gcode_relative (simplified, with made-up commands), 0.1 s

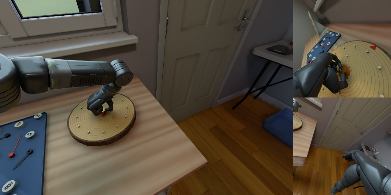R 300 -380 361, 0 0 -100, 100 0 0, 96, tips 15 -12 123, 21 106 124, 4 106 125, -13 107 122, -28 104 102. L 572 221 35, -1 0 -100, 20 -98 0, 10, tips 17 -28 107, 18 -64 108, 7 -43 65, -9 -41 58, -21 -40 53. Base. Head 3 29. Camera 187 3 463, 75 5 -66, 5 -100 -1

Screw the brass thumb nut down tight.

T2 G91 G1 X0.2 Y1.0 Z0.0 A0.0 B0.0 C-11.3 S0.0
T2 M100 (ring) -0.4 -0.9 -1.1
